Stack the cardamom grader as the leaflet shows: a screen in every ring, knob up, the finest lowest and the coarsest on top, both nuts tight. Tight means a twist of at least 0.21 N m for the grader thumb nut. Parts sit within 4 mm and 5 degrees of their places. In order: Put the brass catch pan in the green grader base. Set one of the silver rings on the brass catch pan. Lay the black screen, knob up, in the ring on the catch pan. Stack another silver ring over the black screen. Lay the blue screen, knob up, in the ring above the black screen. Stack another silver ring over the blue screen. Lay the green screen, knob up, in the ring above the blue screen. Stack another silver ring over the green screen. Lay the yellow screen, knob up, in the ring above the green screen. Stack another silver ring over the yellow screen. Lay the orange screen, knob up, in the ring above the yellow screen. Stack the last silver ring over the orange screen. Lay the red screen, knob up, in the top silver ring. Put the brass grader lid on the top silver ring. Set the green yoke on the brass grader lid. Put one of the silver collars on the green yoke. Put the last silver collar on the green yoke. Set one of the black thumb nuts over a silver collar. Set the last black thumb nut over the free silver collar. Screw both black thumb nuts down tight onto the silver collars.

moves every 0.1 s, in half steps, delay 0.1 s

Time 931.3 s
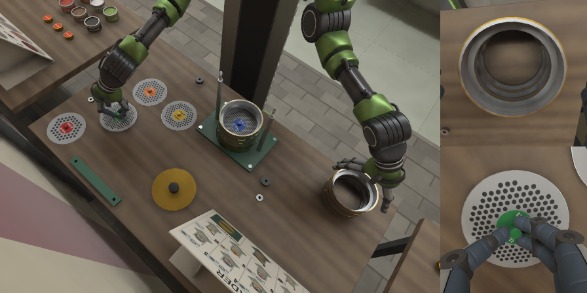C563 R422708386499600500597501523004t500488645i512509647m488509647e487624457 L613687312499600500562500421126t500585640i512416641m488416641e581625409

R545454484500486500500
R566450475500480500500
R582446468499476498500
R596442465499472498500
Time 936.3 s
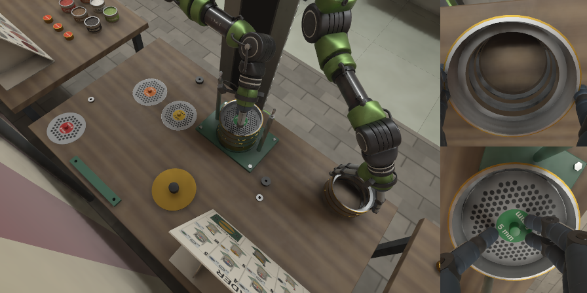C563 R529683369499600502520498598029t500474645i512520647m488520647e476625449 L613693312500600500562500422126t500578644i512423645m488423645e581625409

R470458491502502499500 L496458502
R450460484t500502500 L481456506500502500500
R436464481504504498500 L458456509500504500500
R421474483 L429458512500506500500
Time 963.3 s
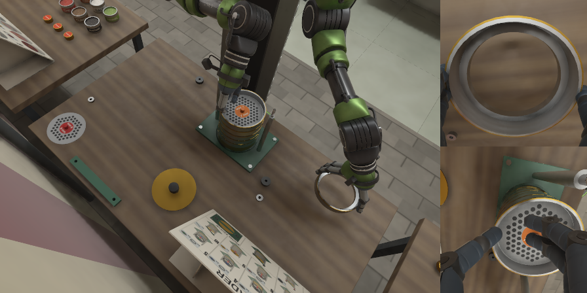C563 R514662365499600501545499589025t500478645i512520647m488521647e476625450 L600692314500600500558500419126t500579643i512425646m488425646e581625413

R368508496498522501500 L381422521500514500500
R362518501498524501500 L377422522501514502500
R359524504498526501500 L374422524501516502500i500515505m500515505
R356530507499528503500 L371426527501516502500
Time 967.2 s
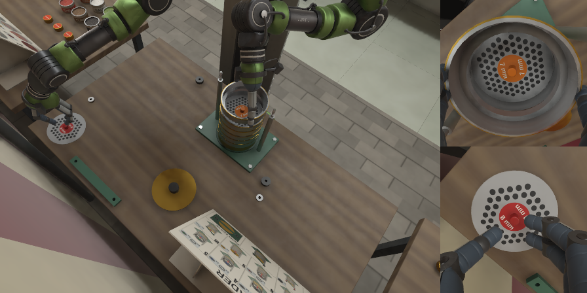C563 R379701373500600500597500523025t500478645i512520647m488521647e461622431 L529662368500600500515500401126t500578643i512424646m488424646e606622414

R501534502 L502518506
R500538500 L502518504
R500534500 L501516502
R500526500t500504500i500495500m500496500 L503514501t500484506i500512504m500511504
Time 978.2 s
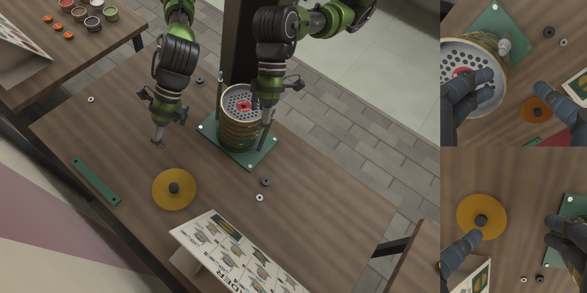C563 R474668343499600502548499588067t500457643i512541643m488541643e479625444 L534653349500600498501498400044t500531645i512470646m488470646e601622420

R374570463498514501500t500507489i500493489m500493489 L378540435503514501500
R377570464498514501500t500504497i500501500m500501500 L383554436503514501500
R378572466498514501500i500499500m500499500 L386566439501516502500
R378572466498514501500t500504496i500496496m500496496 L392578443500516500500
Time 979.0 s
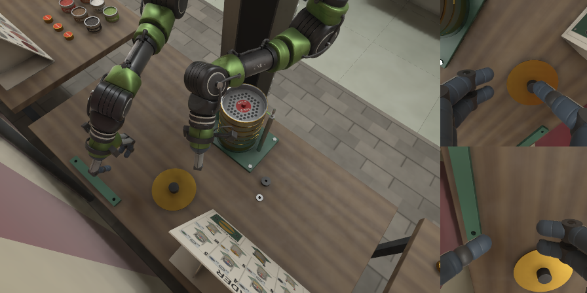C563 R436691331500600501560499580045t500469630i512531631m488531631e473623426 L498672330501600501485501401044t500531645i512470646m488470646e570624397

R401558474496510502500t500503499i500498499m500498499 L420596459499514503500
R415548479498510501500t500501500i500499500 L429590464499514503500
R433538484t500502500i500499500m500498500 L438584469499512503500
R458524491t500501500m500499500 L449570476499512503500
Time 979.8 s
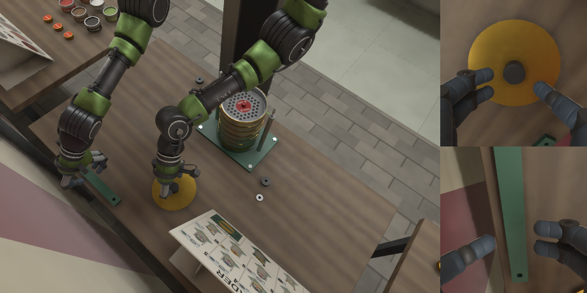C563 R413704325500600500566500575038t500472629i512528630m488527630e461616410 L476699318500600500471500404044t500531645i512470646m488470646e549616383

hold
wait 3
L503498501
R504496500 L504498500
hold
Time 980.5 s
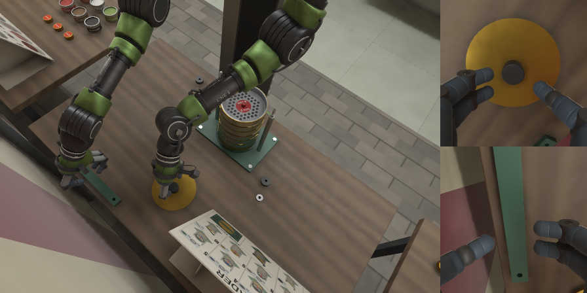C563 R413704325500600500566500575039t500471629i512528630m488527630e461616410 L476699318500600500471500404044t500531645i512470646m488470646e549616382

hold
hold
hold
R501498502 L501510502
L501522502
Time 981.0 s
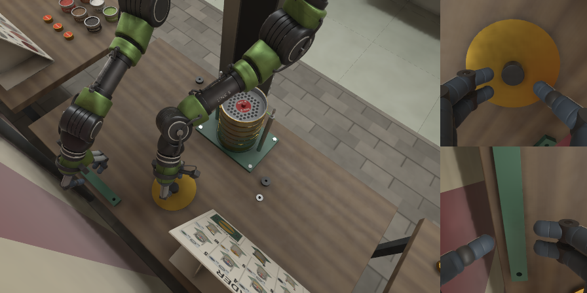C563 R413704325500600500566500575039t500471629i512528630m488527630e462617411 L476700318500600500471500404044t500531645i512470646m488470646e549616382

L501534502
L503538501
L503532501
L503524501t500497500i500503500m500503500
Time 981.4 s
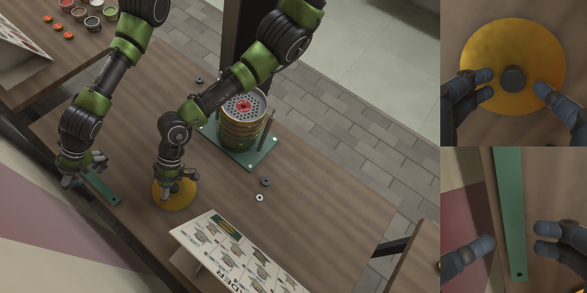C563 R413704325500600500566500575039t500471629i512528630m488527630e461617411 L476705318500600500471500404044t500531645i512470646m488470646e547615381

L503516501t500496500i500504500m500504500
Lm500504500
Lt500496500i500504500m500504500
Lt500496501i500504501m500504501
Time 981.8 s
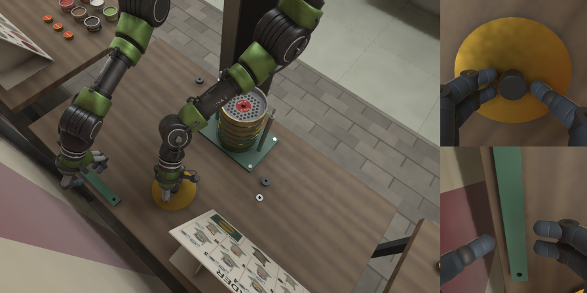C563 R413704325500600500566500575039t500471629i512528630m488527630e461617411 L476708318500600500471500404037t500527645i512473646m488474646e545614380

Lt500496501i500504501m500504501
Lt500496500i500504500m500504500
Lt500495500i500506500m500506500
Lt500494500i500506500m500506500
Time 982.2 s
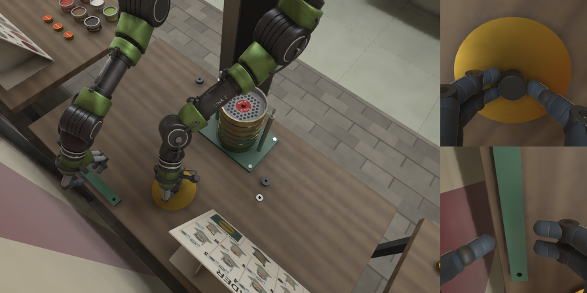C563 R413704325500600500566500575039t500471629i512528630m488527630e461617411 L476708318500600500471500404029t500523646i512477647m488478647e545614380

L503494501t500499500i500501500m500501500
L503490501t500493497i500505498m500505498
L503482501t500487494i500510496m500510496
L501470502t500482493i500514495m500514495
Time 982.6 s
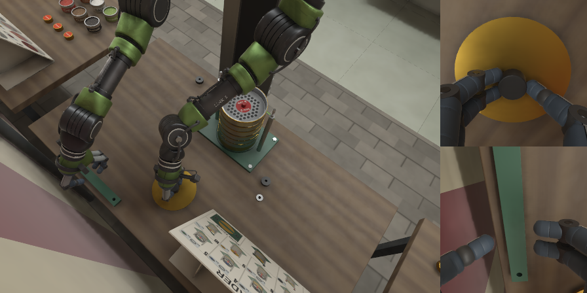C563 R413704325500600500566500575039t500471629i512528630m488527630e461617411 L476707318500600500471500404024t500521645i512479647m488480647e545614380

L508452508501496502500t500484494
L515434515500494500500t500484494i500514495m500514495
L525412524500490500500
L533398532500486500500
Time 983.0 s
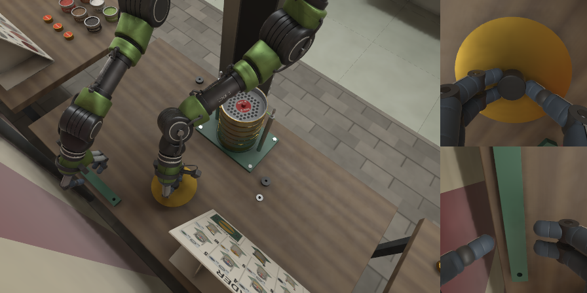C563 R413704325500600500566500575039t500471629i512528630m488527630e461617411 L477700319500600500473500404023t500520645i512480647m488481647e549616383

L542386539500484500500
L548380543502482499500
L553376550502480499500
L558376556502478499500
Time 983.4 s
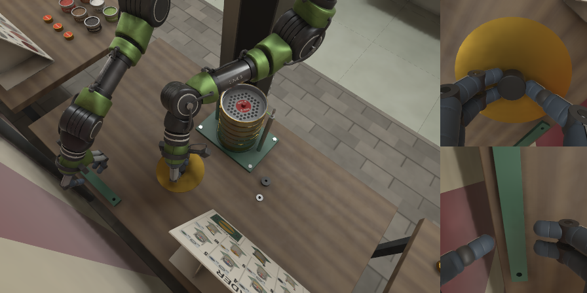C563 R413704325500600500566500575039t500471629i512528630m488527630e461617411 L484681325499600500482500402023t500520645i512480647m488481647e558621390

L565380564502476499500
L572388570502476499500
L581400575504476498500
L585412582502476499500
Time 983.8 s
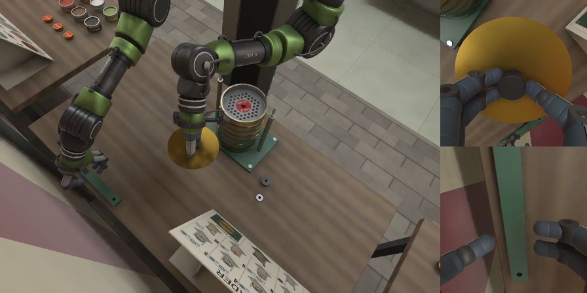C563 R413704325500600500566500575039t500471629i512528630m488527630e461616410 L494662335499600500495500400023t500520645i512480647m488481647e567623396

L592432588502476499500
L598452592499476498500
L599472593499478498500
L599488593499478498500
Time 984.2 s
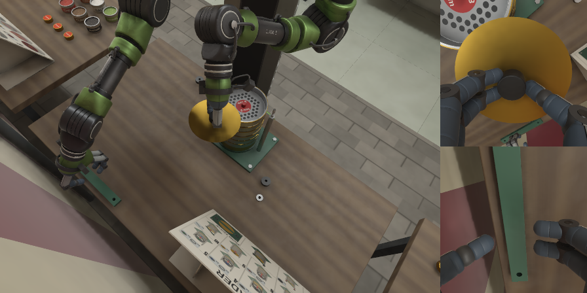C563 R413704325500600500566500575039t500471629i512528630m488527630e461616410 L509651350499600500508500400023t500520645i512480647m488481647e578625403

L592502588499480498500
L585512580499482498500
L570522566499486498500
L555526551500488500500
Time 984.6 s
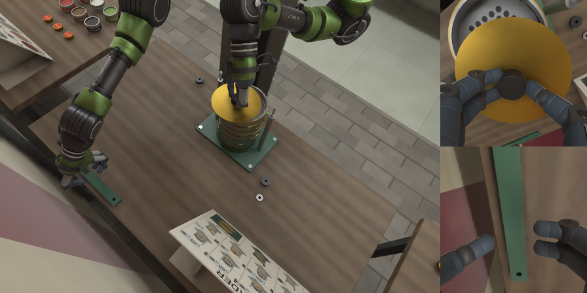C563 R413704325500600500566500575039t500471629i512528630m488527630e461616410 L523652364499600499519500402023t500520645i512480647m488481647e594624411

L534520531
L518512517
hold
L502500504502500499500
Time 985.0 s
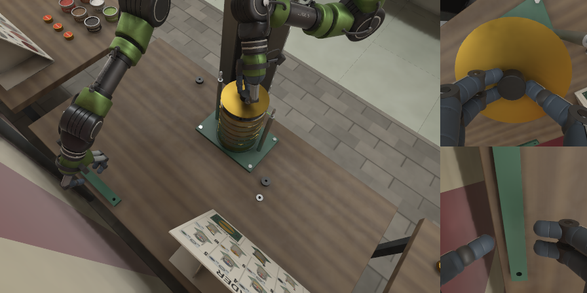C563 R413704325500600500566500575039t500471629i512528630m488527630e461616410 L529655369499600499523500403023t500520645i512480647m488481647e604622413

hold
hold
hold
hold
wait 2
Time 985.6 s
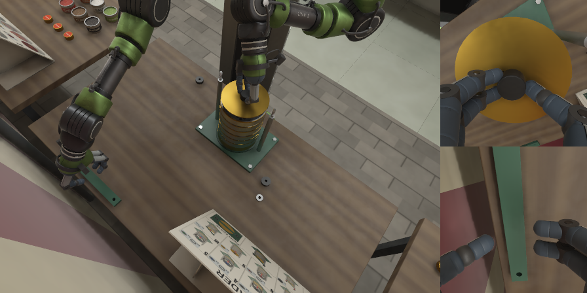C563 R413704325500600500566500575039t500471629i512528630m488527630e461616410 L529655369500600500523500403023t500520645i512480647m488481647e604622413

L502498504
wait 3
R501522502 L501508502503500501500t500486495
R501542502 L500516500505500502500
R501552502 L502520499t500487496i500513496m500513496
R501544502 L502518499t500488496i500512496m500512496
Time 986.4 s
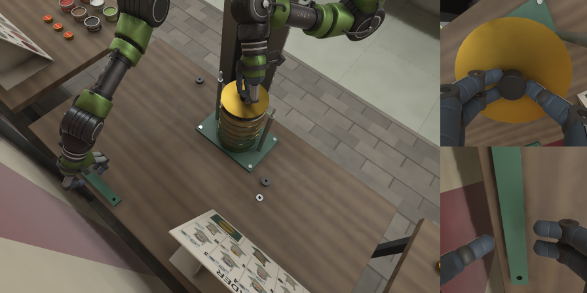C563 R413707325500600500566500575039t500471629i512528630m488527630e461616409 L529656369499600501523502403023t500520645i512480647m488481647e604622413

R503532501500500500500 L503516501
R503522503t500504501i500496501m500496501 L501512502t500491497i500509497m500509497
R503512501 L501508502500500500500t500497499i500503499m500503499
R501508502t500505500i500495500m500495500 L501506502t500501500i500499500m500499500
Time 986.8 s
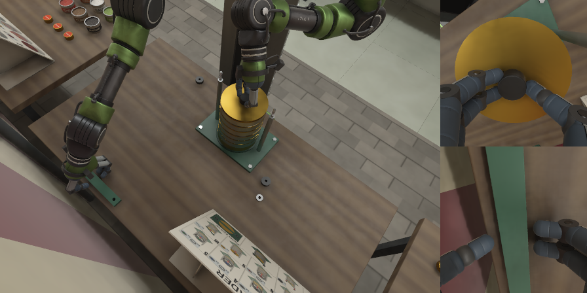C563 R413714325500600500567500575038t500472629i512527630m488527630e458613404 L529659369499600503523503403023t500520645i512480647m488481647e605622414

Rt500505500i500495500m500495500 L501502502t500502500i500498500m500498500
R502502504t500505500i500495500m500495500 Lt500503500i500497500m500497500
Rt500504500i500495500m500500499 Lt500504500i500496500m500496500
Rt500499501i500498500m500501500 L501498502t500509500i500492500m500491500
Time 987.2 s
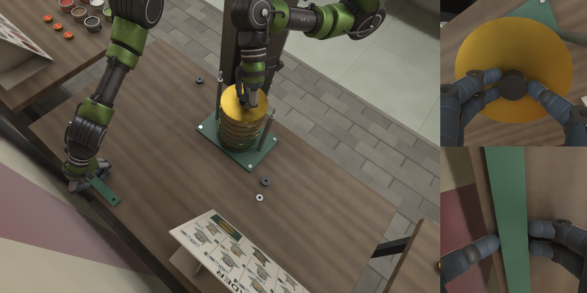C563 R413714325499600499566501575027t500478629i512521631m488521631e458612403 L529660369499600503523503403028t500523645i512478647m488479647e604622414

Rt500502499i500498499m500497499 L501494502t500511501
Rt500506497i500496497m500494498 L501490502t500510501
R502498506t500509496i500494497m500493498 L501480502t500502500
R502492504 L501474502t500498500
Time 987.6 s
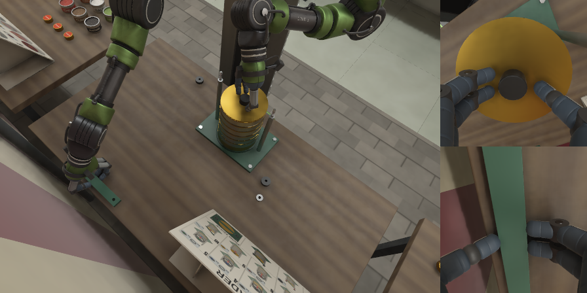C563 R413714325499600500566501575025t500478629i512520631m488520630e458613404 L529659369499600503523503403046t500533646i512471647m488471647e604622414

R502484504m500494498 L501478502
R501478502i500494498
R501480502
hold
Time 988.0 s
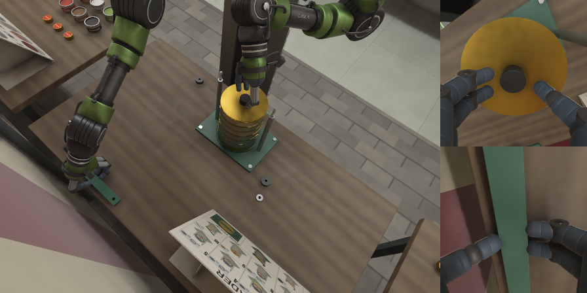C563 R413713325500600500567500575023t500480628i512520630m488520630e459614405 L529656369499600503523503403045t500531646i512470647m488470647e604622413

R500490500 L503498501
hold
hold
hold
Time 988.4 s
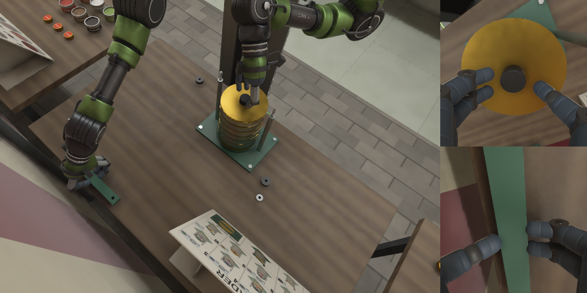C563 R413712325500600500567500575023t500480628i512520631m488520630e459614406 L529656369499600503523503403044t500531646i512470647m488470647e604622413

Lt500502501i500498501m500498501
Lt500513503i500487503m500487503
R503498501 Lt500527503i500476502m500476502
Lt500535500i500464500m500464500
Lt500531497i500468497m500468497
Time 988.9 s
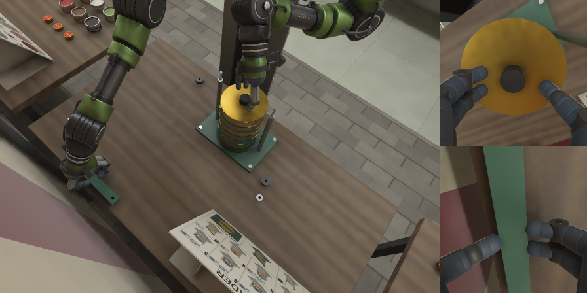C563 R413711325500600500567500575023t500480628i512520631m488520630e459614406 L529656369499600503523503403069t500544649i512458650m488458650e604622413

hold
hold
hold
hold
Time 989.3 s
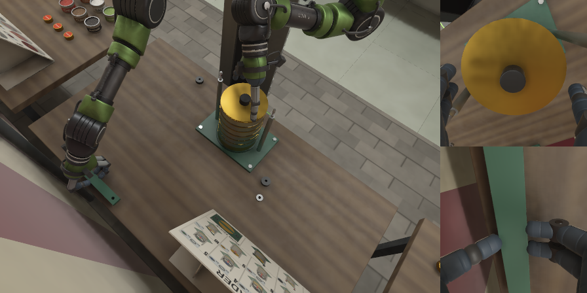C563 R413712325500600500567500575023t500480628i512520631m488520630e459614406 L529656369499600503523503403126t500574646i512427647m488427647e604622413

R516486508 L497490482503494501500t500496500i500505500m500504500
R534472519 L493482457505486502500t500491500i500509500m500509500
R555458529 L493478430508476503500t500489500i500511500m500511500
R570444538 L493480410508468503500t500490499i500511499m500511499
R585434545 L496494396508460503500t500493500i500501500m500505500
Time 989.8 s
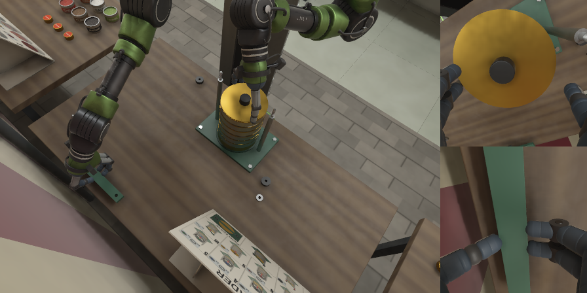C563 R418708327500600500567500575023t500480628i512520631m488520630e463617412 L528654363498600505529506404114t500566646i512436647m488435647e598624413

R594426550 L499508386507454501500t500497500i500502500
R602422553 L503530382505448502500t500498500i500504500m500503500
R607418555 L507546380503442501500t500492500i500509500m500509500
R612416556 L511562385501436502500t500489500i500511500m500511500
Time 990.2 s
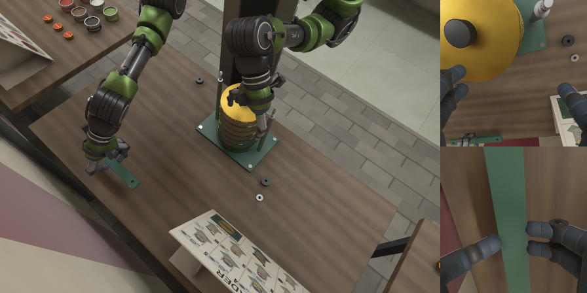C563 R432697335499600500567501575023t500480628i512520631m488520630e473623428 L527655345494599509551511415102t500560646i512441647m488441647e584625407

R612414558 L513574391498430501500t500489500i500512500m500511500
R612414558 L515586399498426501500t500490497i500511497m500510497
R612416558 L515594405498424501500t500497500i500502500m500503500
R612418558 L516598413497422499500t500498500i500502499m500502500
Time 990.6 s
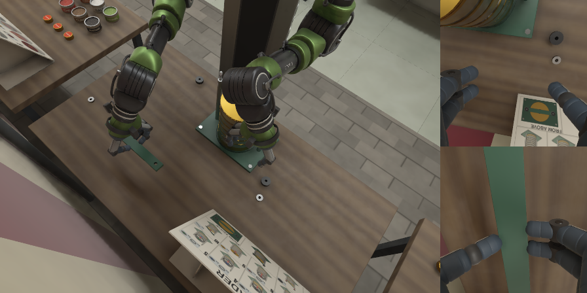C563 R450684344499600500566501575023t500480628i512520631m488520630e479625442 L529666327490599507579512440076t500547645i512455646m488454646e575625398

R612418558 L517598421499420498500t500492490i500506493m500506493
R615420559 L519596430499418498500t500488486i500512486m500512486
R615420559 L518592439499418498500t500496499i500503500m500503500
R616422561t500506498i500493497m500493497 L517586447497418499500t500500498i500501497m500500497
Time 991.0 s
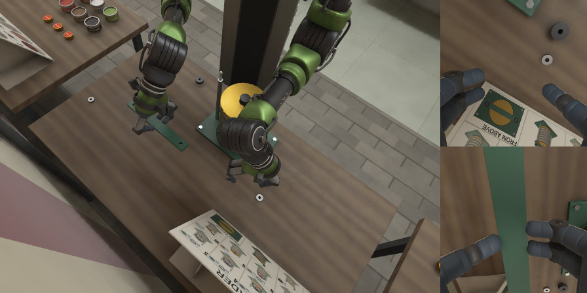C563 R468670353499600499567501575023t500480628i512520631m488520630e479625453 L531683313488599503597512481058t500538637i512463639m488463639e569622386

R616424561 L517578456498418496500t500492494i500508494m500507493
R618426560 L516568465498416496500t500490491m500510490
R619430559 L516560472500416496500t500490494i500509494m500510494
R618436562 L516550481502414495500t500500499i500499500m500500499
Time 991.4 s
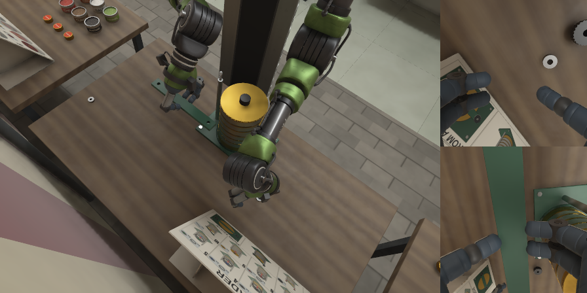C563 R487658363499600499566501575023t500479629i512519631m488519630e476625457 L534697304490599497596511527043t500531632i512471633m488470633e564618374

R618442560 L516540487502414495500t500496498i500503499m500504499
R613450559 L516530496504414494500t500496499i500504499m500504499
R609460555 L516522502505414496500t500496498i500503498m500503499
R599476552 L516514507505414496500t500494498i500505498m500504499
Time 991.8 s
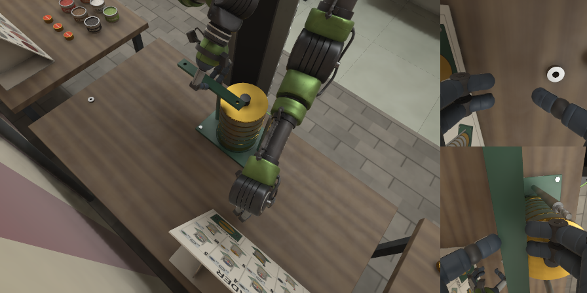C563 R506648373499600499567501575023t500479629i512519631m488519630e474625453 L536704301495600495572507569035t500526629i512474631m488475631e561613363

R588494546 L515510509506414498500t500499500i500501500m500501500
R572510539 L513506512506416498500t500497499i500503499m500503499
R556518531 L512504514506416498500t500501502i500500501m500500501
R534516520 L514502518504414500500
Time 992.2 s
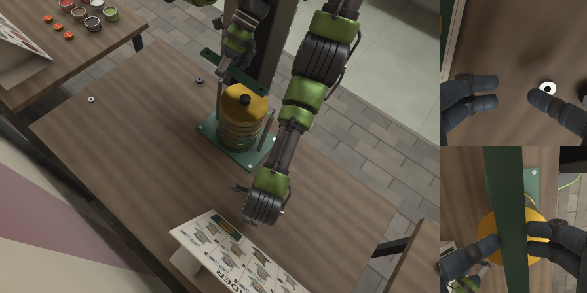C563 R521646380499600499566501575023t500479629i512519631m488519630e476625449 L538707302499600496531504595028t500522628i512477630m488477630e563610359

L513500521504414500500t500502501
L513498521503414501500
Rt500508496i500495497 L511496521503414501500
L512496523503414501500
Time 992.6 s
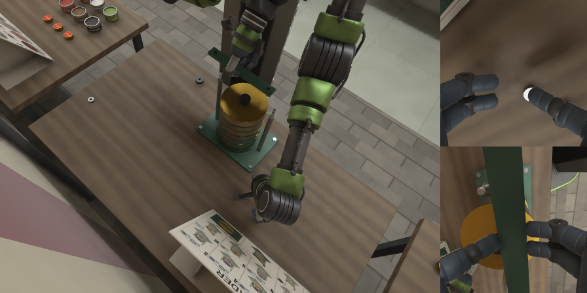C563 R525648383499600500567500575023t500479629i512519631m488519630e476625448 L540707305501600498483502599030t500524629i512477631m488477631e568614363

L511496521503414501500
L511496521503416501500
L509496522501420502500
L508496520501426502500
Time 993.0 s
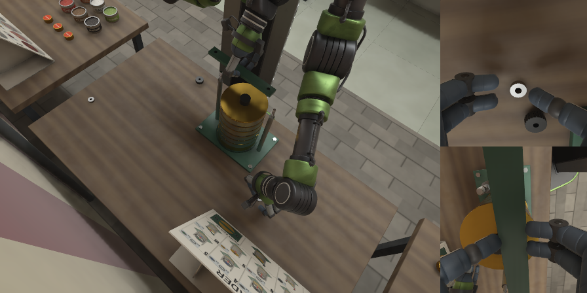C563 R525648383500600500567500575023t500479629i512519630m488519630e476625448 L542707308501600500439500579030t500524629i512477631m488477631e573618372

L508496518501432502500
L506496515501442502500
L505496513498452501500
L501496508498470501500
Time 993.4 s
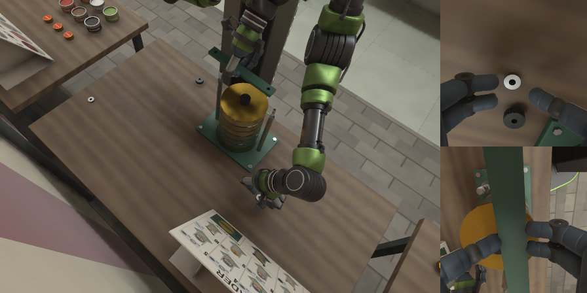C563 R525648383500600500567500575023t500479629i512519630m488519630e476625448 L544706311500600501413499549030t500524629i512477631m488477631e577622381

L500498506500484500500
L499498503500494500500
hold
L501498502
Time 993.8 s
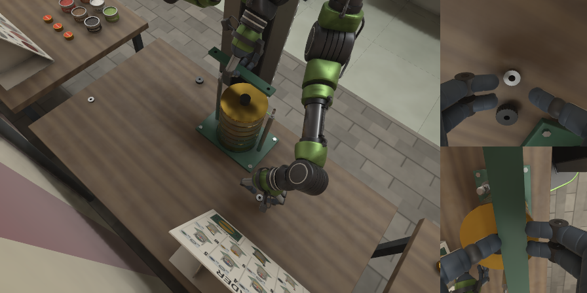C563 R525648383500600500567500575023t500479629i512519630m488519630e476625448 L544706312500600501407499537030t500524629i512477631m488477631e578623385

hold
hold
hold
R500500504
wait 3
R504498488
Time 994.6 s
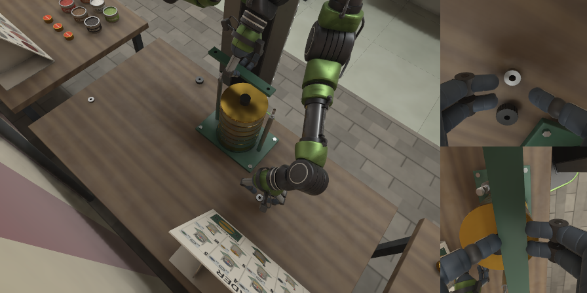C563 R525649383500600500566500575023t500479629i512519630m488519630e476625448 L544706312500600501407499537030t500524629i512477631m488477631e578623385

R509500470498500501500
R516500450
R519502440496500500500
R518504443496500500500
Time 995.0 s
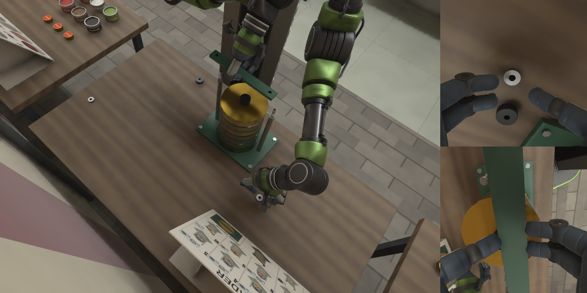C563 R526649379499600500567501575023t500479629i512519630m488519630e479625446 L544706312500600501407500537030t500524629i512477631m488477631e578623385

R514506455
R508506473
R505504485i500495499m500494497
hold
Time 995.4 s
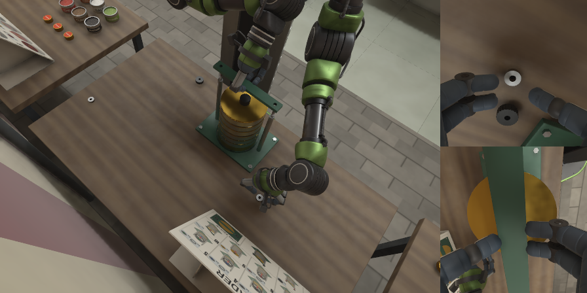C563 R529650370499600498567502575023t500479629i512519630m488519630e483625442 L544706312500600501407499537030t500524629i512477631m488477631e578623385

hold
hold
R499500503498500501500
R499502503
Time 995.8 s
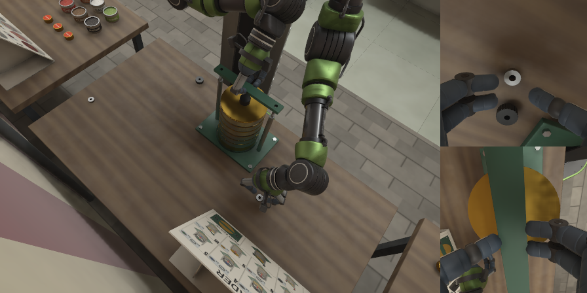C563 R529650369500600498567502575023t500479629i512520631m488519630e484625441 L544706312500600501407499537030t500524629i512477631m488477631e578623385

R499504503
R501504502
R501506502
R499508503
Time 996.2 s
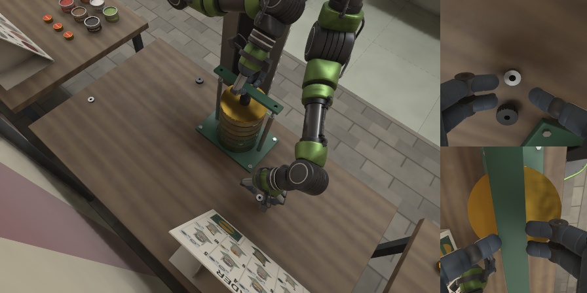C563 R529651369499600497567503575023t500479629i512520631m488519630e484625441 L544706312500600501407499537030t500524629i512477631m488477631e578623385

R499506503
hold
hold
hold
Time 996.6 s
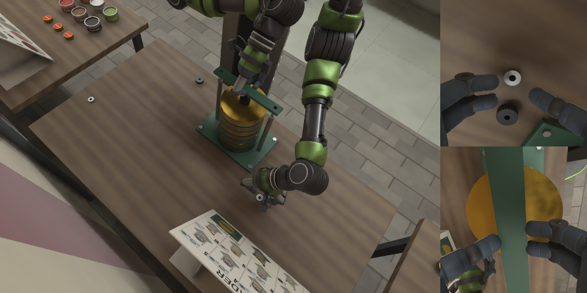C563 R529652369499600497566503575023t500479629i512520631m488519630e483625442 L544706312500600501407499537030t500524629i512477631m488477631e578623385

hold
R498496501
hold
R500496500503500501500
R501498502505500502500
R501498502506500504500
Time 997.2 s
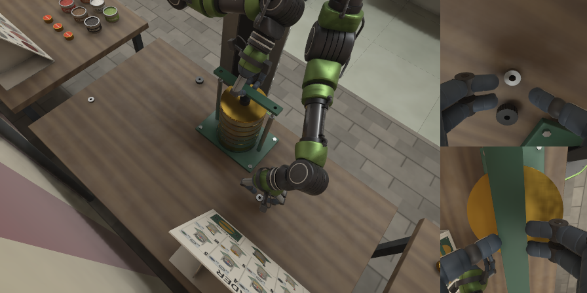C563 R529652369499600498567502575023t500479629i512520631m488519630e484625442 L544706312500600501407499537030t500524629i512477631m488477631e578623385

hold
R499498503503500501500
hold
hold
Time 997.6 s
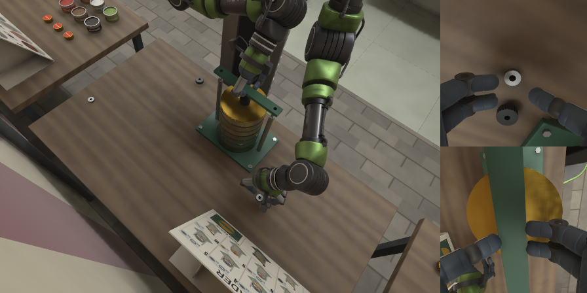C563 R529652369497600500566501575023t500479629i512520631m488519630e485625440 L544706312500600501407499537030t500524629i512477631m488477631e578623385

hold
R501502502
R501508502
R501516502
R499522503
